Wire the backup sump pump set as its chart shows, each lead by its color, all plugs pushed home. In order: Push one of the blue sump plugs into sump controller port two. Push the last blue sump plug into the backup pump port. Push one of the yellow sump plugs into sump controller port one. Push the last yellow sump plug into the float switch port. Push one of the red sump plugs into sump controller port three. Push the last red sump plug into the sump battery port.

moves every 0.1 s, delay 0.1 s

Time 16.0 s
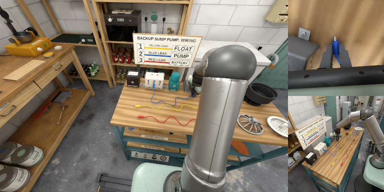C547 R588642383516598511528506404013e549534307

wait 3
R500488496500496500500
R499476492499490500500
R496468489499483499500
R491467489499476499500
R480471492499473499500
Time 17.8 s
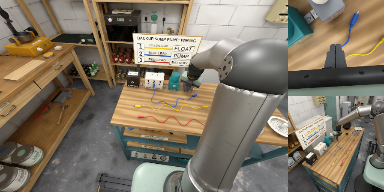C547 R571624378510598517581502441015e548525290

R531507505498524504500
R533507506499525504500
R529507505499522503500
R522505503499516502500
R511503502500509501500
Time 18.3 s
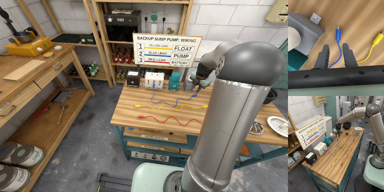C547 R587627381509599511551505414028e552530299

hold
hold
hold
hold
R499509500500500500496
R499518501
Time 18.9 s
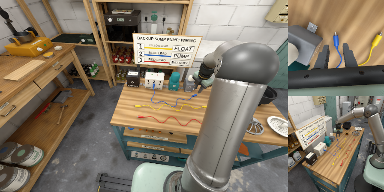C547 R590628382509599510544505410028e553531300

R499524501
R499525501
R500520501
R500513501
R500507500
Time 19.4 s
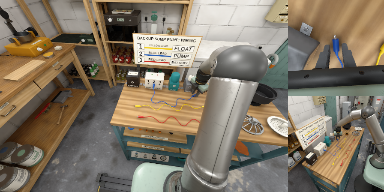C547 R589640382509599510544505410024e554534305

R500504500
hold
hold
R500500500500500501476
hold
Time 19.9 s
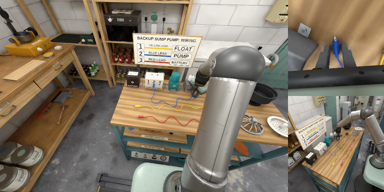C547 R589642382509599510544505410024e554535306

hold
hold
hold
hold
R500487495500495499500
R498473490500490499500
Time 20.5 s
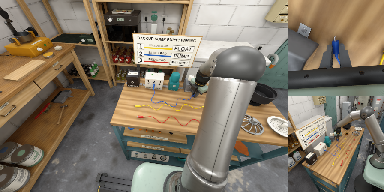C547 R589642382508599510544506410012e554535306

R492463487499482499500
R483462489499475499500
R468472494499472499500
R456486501498471499500
R449497506498471499500
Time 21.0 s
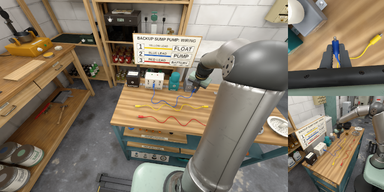C547 R581625377506599512573504432012e552527293

R449501508499472499500
R453506512500473499500
R459512516499474499500
R475515517499482500500
R490515516500491500500
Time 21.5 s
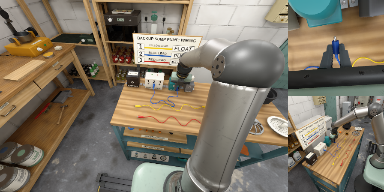C547 R554627384502599512598500482012e547527295

R499510510
hold
R501500500500500500500
hold
hold
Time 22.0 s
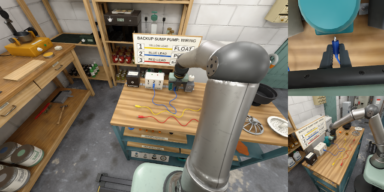C547 R553631387501599512599500487012e548530300

hold
hold
hold
R500501500
R500501502499500500500
R501501505
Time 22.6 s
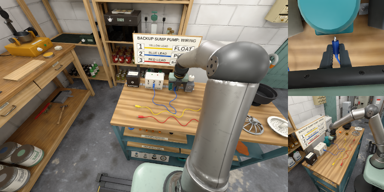C547 R553631387501599512599500487012e548530300

R501500507
R501500508
R501500509
R501501510
R501501511
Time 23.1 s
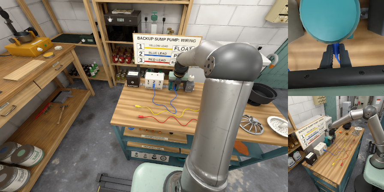C547 R553631390501599510599500487012e548532304

R501501510
hold
hold
R500501503
R500501500
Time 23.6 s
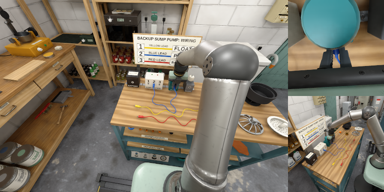C547 R554631392501600509599500487012e548533305

R500501499
hold
hold
R500500499500500500518
hold
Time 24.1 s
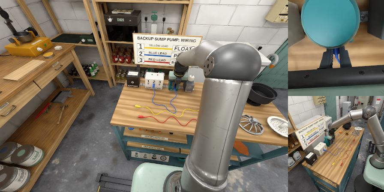C547 R554631391501599511599500487012e548532304

hold
hold
R498493499499499500500
R496481496500498500500
R486476491500491500500
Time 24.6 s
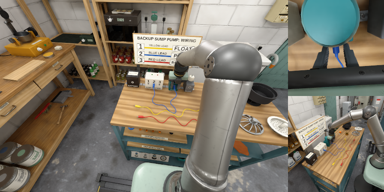C547 R553630391501599511599500488030e548532303

R472480484500480500500
R461489480500473500500
R457496477500472500500
R456501477500471500503
R456503478500471500500
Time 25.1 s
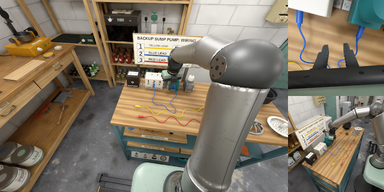C547 R538622382497599511597500524030e545526293

R456502478500472501500
R455502477500472501500
R456502477500472500500
R456502477500471500500
R457504478500471500500
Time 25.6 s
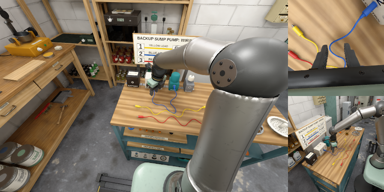C547 R513623369492599508570500571033e541524287

R458508478500472500500
R464511482500477501500
R473512486500483501500
R484509492500490500500
R493504497
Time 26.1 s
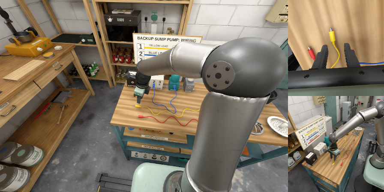C547 R494627360489599504533500594033e538524288

hold
hold
hold
hold
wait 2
R499509501500499500500
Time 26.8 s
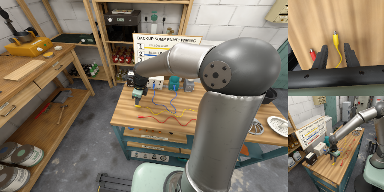C547 R491628358489599504527500596033e538524289

R498519501
R498524501499499501500
R499525499499499501500
R500520500
R499513500
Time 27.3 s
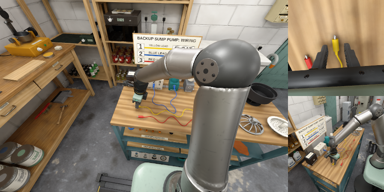C547 R491639358488599502525501597033e537527295

R500507500
R500504500
hold
hold
R500500500500500500466
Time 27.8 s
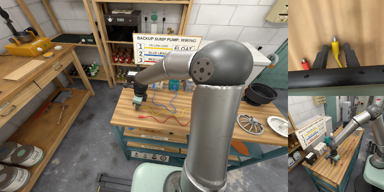C547 R490642358488599503525501597033e537528297

hold
hold
hold
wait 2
R500488500500505500500
R500476500500511500500
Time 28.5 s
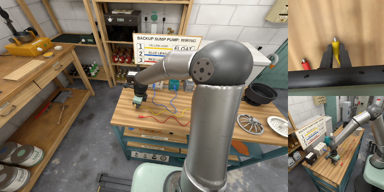C547 R490642358488599503525501597012e537528297

R501470502500519500500
R503470506500525500500
R507474513500528500500
R511480520500528500500
R514488526499528500500
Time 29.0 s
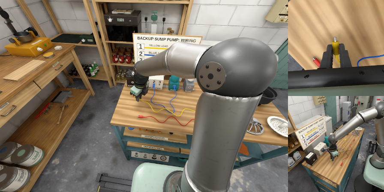C547 R493626363490599508564500577012e536524288

R515495527499528499500
R515500529500528499500
R516501529501528500500
R516502529501528500500
R515504528500528500500
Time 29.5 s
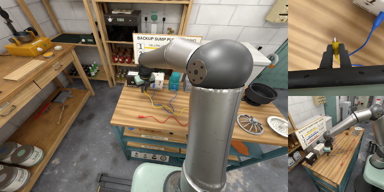C547 R501624378495599511594501533012e534527294

R513508528500527500500
R511511527500526500500
R507514523500519500500
R504514517501511500500
R503508509501505500500
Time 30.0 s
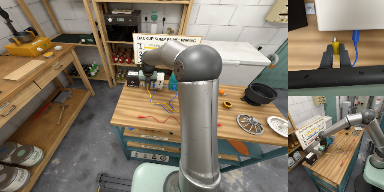C547 R507630392501599511599501490012e531534305

hold
R500500500
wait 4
R499500500
hold
hold
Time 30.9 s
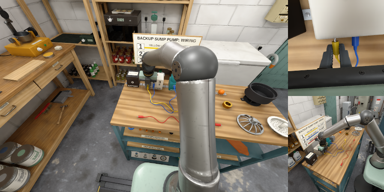C547 R507632393501599512599501487012e530535307

hold
R500499500499500499500
R501499501
R501500504
R501500507
R501500509
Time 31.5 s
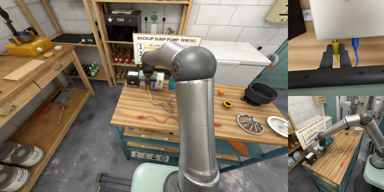C547 R507631394502599511599500487012e530536308

R501500509
R501500510
R501500511
hold
hold
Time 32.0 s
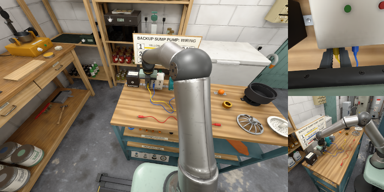C547 R508631398502600510599499487012e530538312

hold
R500500502
R500500499
hold
hold
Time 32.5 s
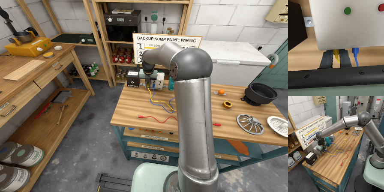C547 R508631397502599511599500487012e530538311

R500500499499500500517
hold
hold
hold
R500497499
R502487497500502500500
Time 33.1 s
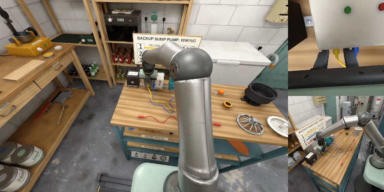C547 R508631397502599510599500487029e530538311

R507476494500504500500
R524477487501512500500
R541484481500521500500
R549492478500525500500
R551499477500526499504
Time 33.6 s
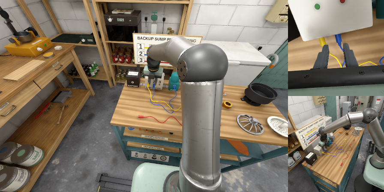C547 R515623393503599511596500474029e533532303

R552501476500526499500
R553501477500526500500
R552501476500525500500
R552501476500525499500
R552501477500526499500
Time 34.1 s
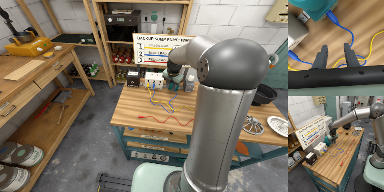C547 R544622380508599508572500431033e539526292

R552501477500526500500
R551502476500525500500
R551503477500525500500
R550506478500525500500
R545510479500523499500
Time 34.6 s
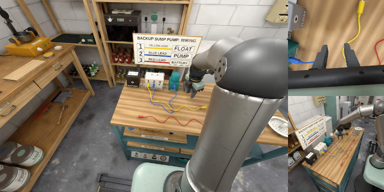C547 R575623366511599503527500404033e544523287

R534511484499517499500
R523509490499510500500
R512505495500505500500
R504502498
hold
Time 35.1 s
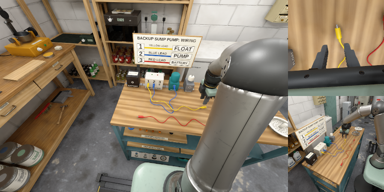C547 R591628358512599500499500400033e548525289

hold
R505508498500496500500
R510517496500493500500
R511524496500493500500
R508526497500493499500
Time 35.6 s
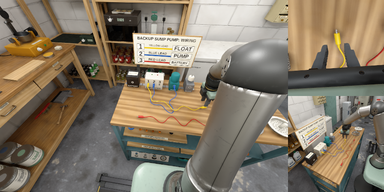C547 R594631357512599500504500400033e549525290

R504522498
R501515499
R500509500
R500504500
hold
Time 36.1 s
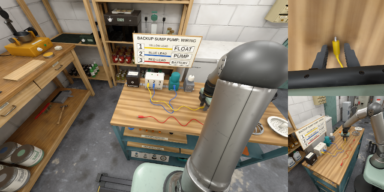C547 R596642356513599501510500401033e551528295

hold
R500500500500499500466
hold
hold
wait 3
R500488500500494500500
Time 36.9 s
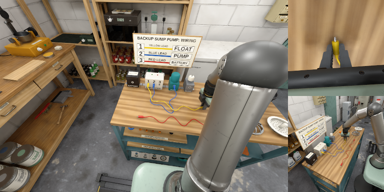C547 R596642356513599501511500401012e551528295

R500475501500487500500
R498469502500479500500
R496470506500473500500
R491474512500471500500
R486480518499470501500
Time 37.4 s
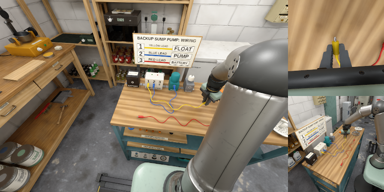C547 R595630358512599505540500408012e551524287

R482489523499470500500
R480497525500470500500
R480501526500470500500
R482504527500470500500
R484507527500470500500
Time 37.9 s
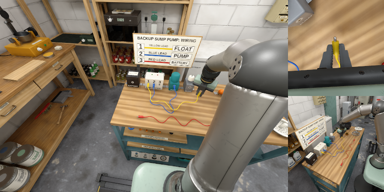C547 R586624370508599510584499445012e552525289

R487511526500472501500
R492514523500479501500
R498514518501487500500
R499509510501494500500
R500503503
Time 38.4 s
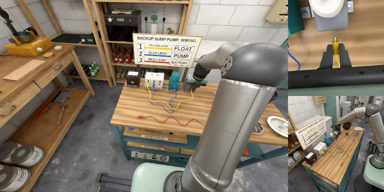C547 R580631383502599512599500486012e555530299

hold
hold
R500500501
R501499503499501500500
R501499505
R501500507
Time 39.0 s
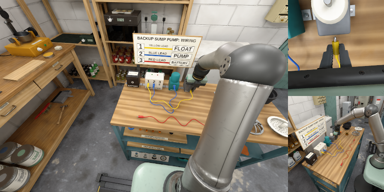C547 R580631384502599512599500487012e556531300

R501500508
R502500509
R502500510
R502500511
hold
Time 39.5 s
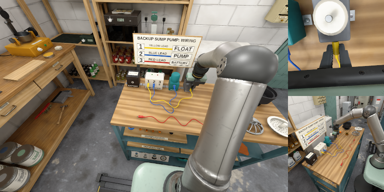C547 R580631387501600510599500487012e557533304

R501500507
hold
hold
R501500503
R500500500
hold
